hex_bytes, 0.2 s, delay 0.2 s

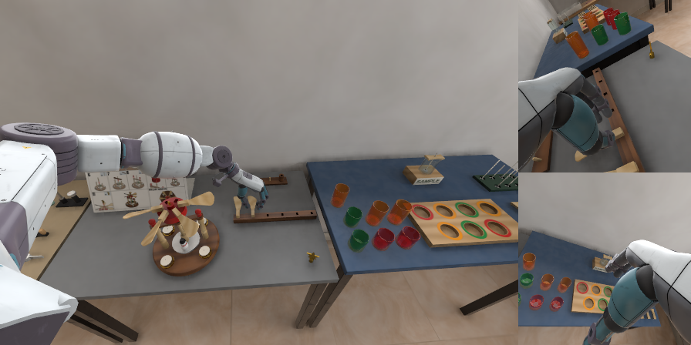R 554 224 297, 0 100 0, 31 0 95, 119, tips 21 -14 152, 30 130 154, 6 130 155. L -25 686 564, 3 99 -11, -100 3 -6, 23, tips 22 -36 153, 33 -80 154, 9 -80 154. Base. Head 18 42. Camera 1555, 0 67 74, 100 0 0

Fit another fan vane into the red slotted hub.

8008008008008008000008008008008008008008008008007FC81388D7E77FF7E1CD9800800800800800800800800800800800800800800
